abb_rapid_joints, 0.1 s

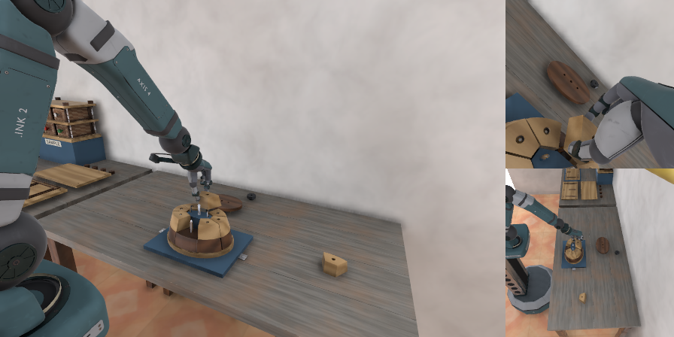R joints 4 13 126 1 -4, 555 -22 157, 5 -5 -100, 100 -1 5, 22, tips 16 19 124, 16 68 125, 7 45 63. Torso joints 596. Base. Camera -93 -431 514, 88 33 -34, 36 -93 3
MoveAbsJ [4.0,12.6,126.3,0.9,-4.2], vmax, fine, tool0;
g_MoveTo 22.0;
Set_thumb [15.8,19.2,124.5];
Set_index [15.7,67.7,125.4];
Set_middle [6.5,44.6,63.1];
Set_torso [595.9];
Set_base [0.0,0.0,0.0];

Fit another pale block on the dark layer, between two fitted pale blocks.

MoveAbsJ [3.9,12.6,126.3,0.9,-4.5], vmax, fine, tool0;
g_MoveTo 6.9;
Set_thumb [17.6,36.1,121.3];
Set_index [17.6,51.9,121.2];
Set_middle [6.5,44.6,63.0];
Set_base [0.1,0.0,0.0];
